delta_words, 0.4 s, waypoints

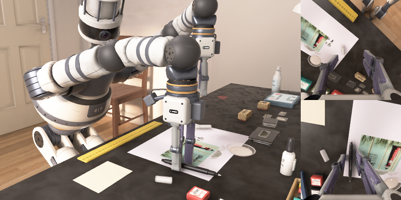R 67 293 558, 1 100 0, 46 0 89, 30. L 151 193 819, 0 100 0, -4 0 100, 70. Camera 314, 0 28 96, 100 -1 0

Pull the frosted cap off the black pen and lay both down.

R left 14 up 63 near 1 tipaway 0 open 40 L away 1
